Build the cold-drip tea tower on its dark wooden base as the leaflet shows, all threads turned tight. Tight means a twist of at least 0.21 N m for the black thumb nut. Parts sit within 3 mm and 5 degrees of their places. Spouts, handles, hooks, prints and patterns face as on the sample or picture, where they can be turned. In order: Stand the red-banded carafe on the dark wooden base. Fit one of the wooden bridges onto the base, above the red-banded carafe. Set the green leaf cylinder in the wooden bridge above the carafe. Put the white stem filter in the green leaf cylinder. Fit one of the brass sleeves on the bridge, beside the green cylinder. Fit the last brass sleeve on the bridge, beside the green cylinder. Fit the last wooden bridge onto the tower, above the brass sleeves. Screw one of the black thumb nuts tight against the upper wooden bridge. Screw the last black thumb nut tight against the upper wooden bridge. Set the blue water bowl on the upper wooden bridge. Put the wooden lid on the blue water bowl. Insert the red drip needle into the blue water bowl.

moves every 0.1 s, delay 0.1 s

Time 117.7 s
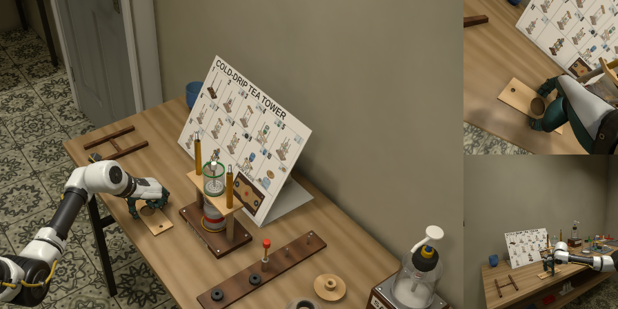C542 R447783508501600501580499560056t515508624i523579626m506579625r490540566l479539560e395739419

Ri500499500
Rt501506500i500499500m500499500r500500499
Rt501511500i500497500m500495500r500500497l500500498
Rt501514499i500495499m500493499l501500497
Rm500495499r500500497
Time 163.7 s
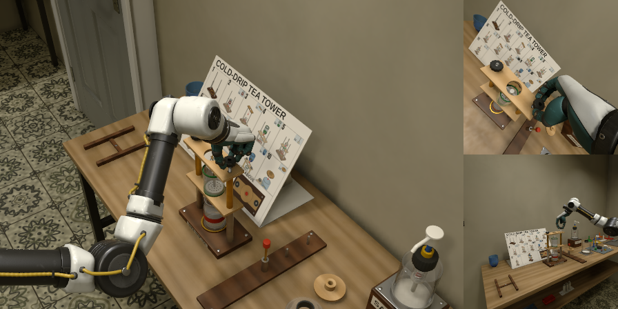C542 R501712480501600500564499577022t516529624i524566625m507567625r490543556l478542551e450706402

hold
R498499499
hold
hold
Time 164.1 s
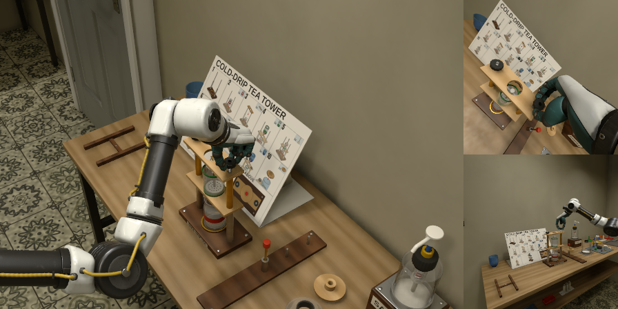C542 R501713480501600500564499577022t515529624i524566625m507567625r490543556l478542551e450706402

hold
R499501499
R499504499t501517495m499491496
R499506499
R499504499500502500500
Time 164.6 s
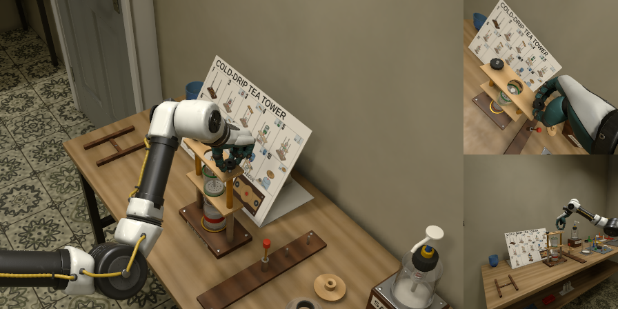C542 R502715480500600500564499577022t515529624i523565625m506566625r490543556l478542551e450707401

R499501499500508500500
R499499499500516500500
R499499499500527500500
R499499499500532499500
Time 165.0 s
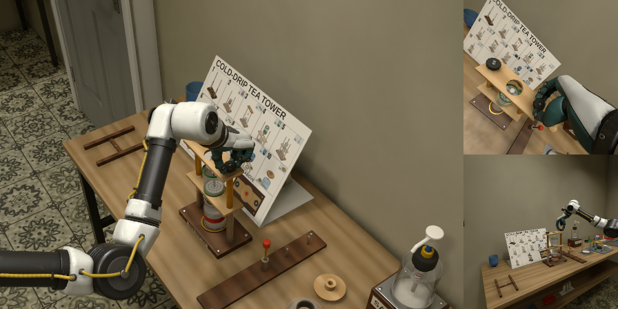C542 R502716480500600501575500566022t515529624i524565625m506566625r490543556l478542551e446709406

R498498499499523499500
R498498498499510500500
hold
hold
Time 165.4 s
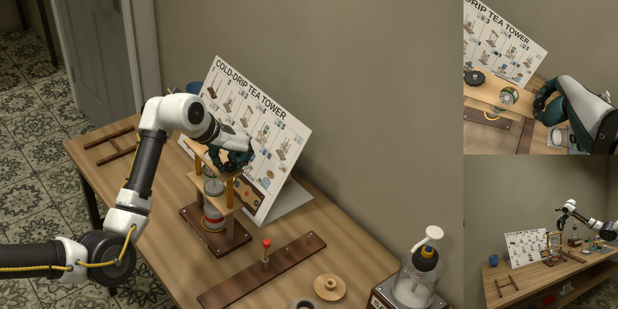C542 R502716480500600500590500543022t514529624i524565625m506567625r490543556l478542551e442711412

R499498498t501513496i499493498m500494498
R499497498t500504499i500498499m500498499
Rt500499500i500501500m500501500
Rt500497500i500503500m500503500
R499498498t500496500i500503500m500503500
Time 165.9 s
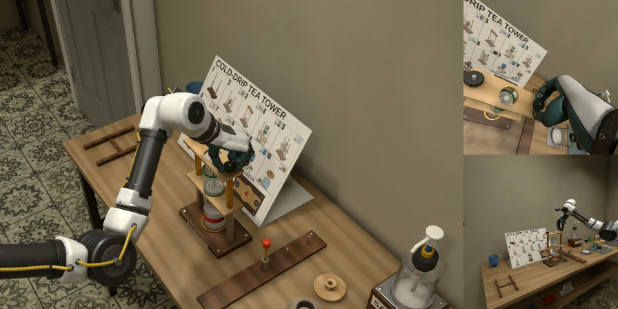C542 R502716480500600500590500543026t515528624i524568625m506568625r490543556l478542551e442711412

R499499496
R499499491m500501500
R500498486i499500500m500499500
R507498482m500499500
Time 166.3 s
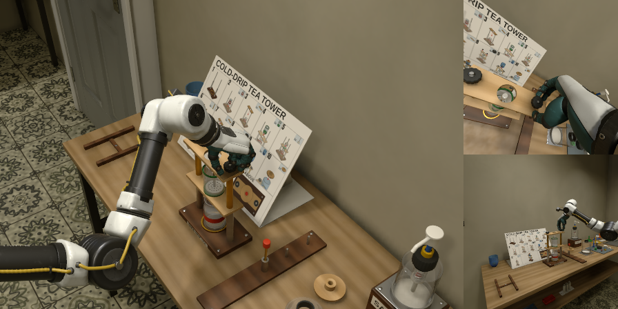C542 R502716477501600500590500543032t515525624i524573625m506570625r490543556l478542551e444711408

R514498485
R515497504t500499500i500497500r500499501l500499501
R510498526500499500500t500498500i500499500m500501500r500500503
R492499540500498500500i500501500r500498506l501498505
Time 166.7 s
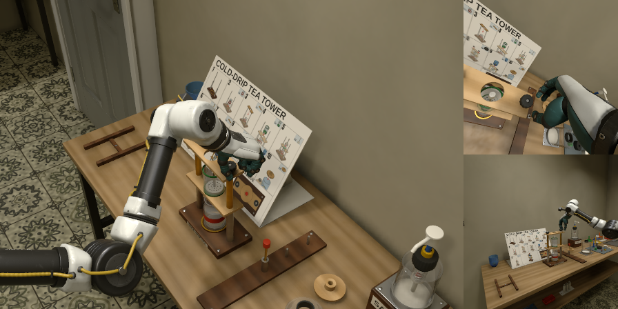C542 R508716477500600500590500544031t515524624i524569625m506570625r490543557l478541551e445708411

R475499539500498500500r500499503l501499504
R465498523501498500500t511504501r500499502
R468498502501499499500t516512501r500500502l500500502
R486500474500499499500t505504500
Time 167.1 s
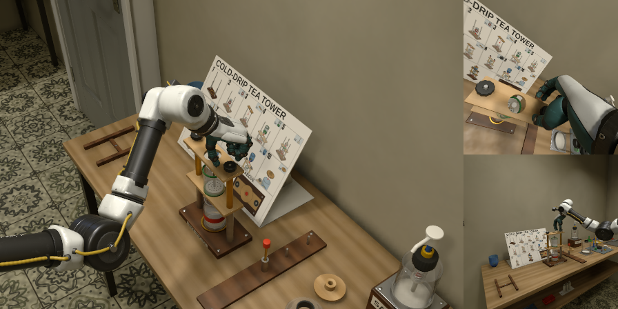C542 R497716486500600500589500546034t515522624i523571625m506571625r490541561l479540555e438711418

R505499459500499500500t500501500l500500502
R523497461500499501500m500499500r500500502l500500502
R531498474499499501500t498499500m498488498
R525497500i498492499r500500502
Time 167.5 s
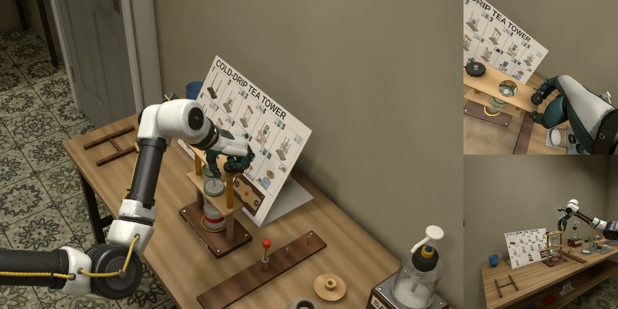C542 R505716474500600500588500548034t515523624i524573625m506572625r490541564l478540558e448709401

R511497527500499500500i500498500m500499500r500499501l501500501
R489499542r500499501
R474499539500499499500r500499501
R466499521501498499500t511504500l500499501
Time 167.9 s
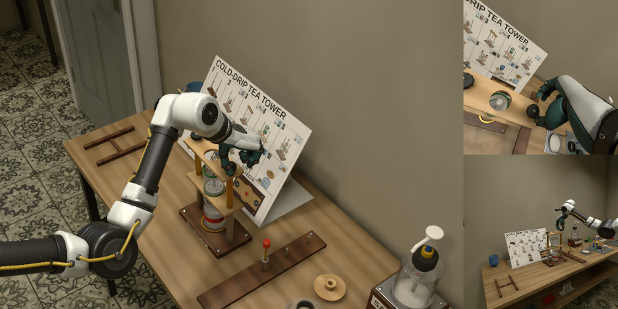C542 R504716484500600499587500549043t504513624i524571625m506571625r490541565l479540559e441709418

R469498499t514511500
R487500472500499500500t504504500
R507498458t500501500
R524497462500499501500
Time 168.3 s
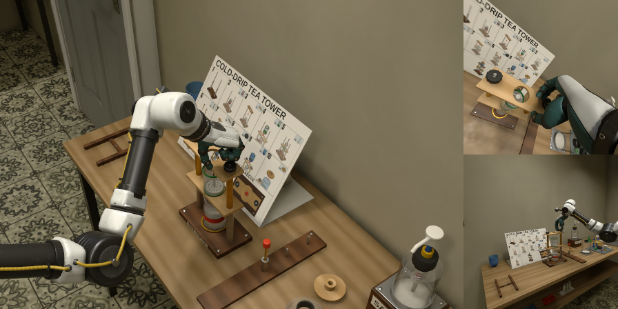C542 R498716480501600501586499551038t517523624i524571625m508582627r490540566l479539560e444712406

R532498476499499501500t498499500m498488498
R525498502i498492499
R511498527500499500500m500499500
R488499541m500501500
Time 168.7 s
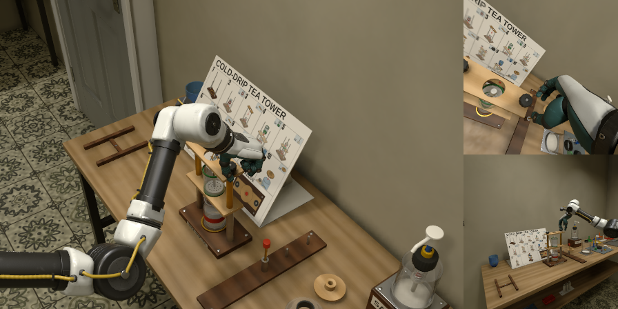C542 R508716478500600500585500552033t515522624i524571625m506570625r490540566l479539560e446708409

R472498538500498499500
R464498520t510504501
R469498497t514512500
R489500471500499500500t504504500
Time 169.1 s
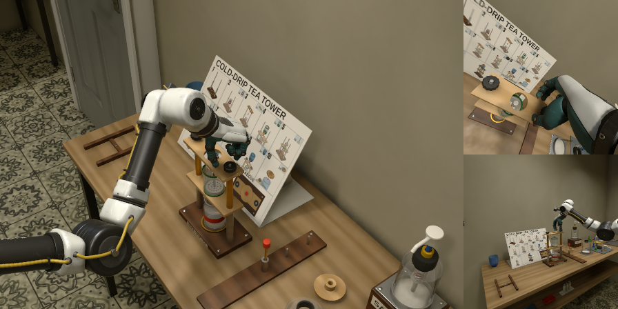C542 R497716486501600500584500554035t515522624i524571625m506571625r490540566l479539560e440712415

R509499458t500501500
R526497464500499500500
R533498478499499501500m498488498
R524498503m499494499
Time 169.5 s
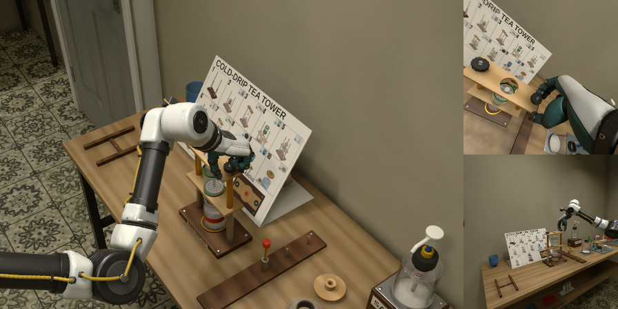C542 R507716474500600500583500556034t516523624i524572625m506571625r490540566l479539560e450708399

R509497528500499500500m500499500
R486499541
R470499536499499499500
R463499518501498499500
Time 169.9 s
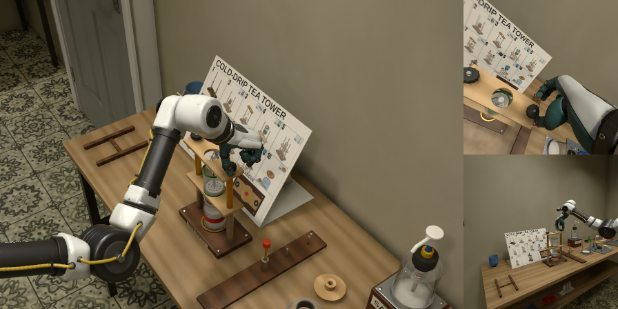C542 R504716484500600499582501557043t505513624i524571625m506571625r490540566l479539560e442708415

R469498496t513512500
R491499470500499500500t503504500
R511498459t500501500
R527498465500499501500
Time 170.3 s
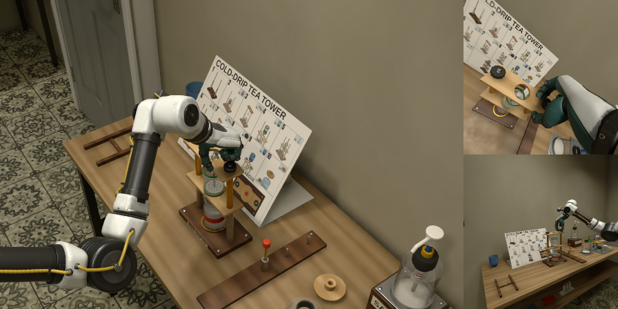C542 R498716479501600501580499560038t516523624i524572625m509581627r490540566l479539560e447711403

R533499480t499499500i499499500m498489498
R524498505500499500500i497492500
R507497529i499498500
R484499540499499499500
